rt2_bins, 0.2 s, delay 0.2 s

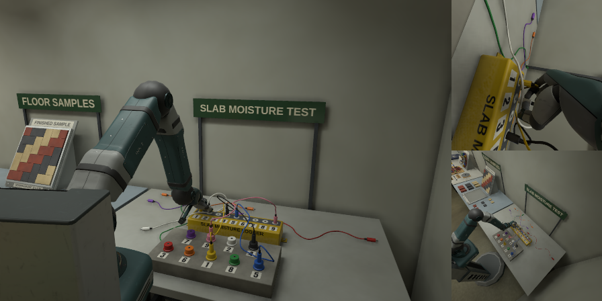R 655 -155 76, 44 -64 -63, 84 54 4, 2, tips 17 35 107, 18 58 110, 6 46 62. Base. Camera -420 -315 597, 96 9 -25, 9 -100 0

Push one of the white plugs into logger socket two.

0 128 127 131 128 128 128 255 128 128 128 128 128 128 128 128 128 128 128 128
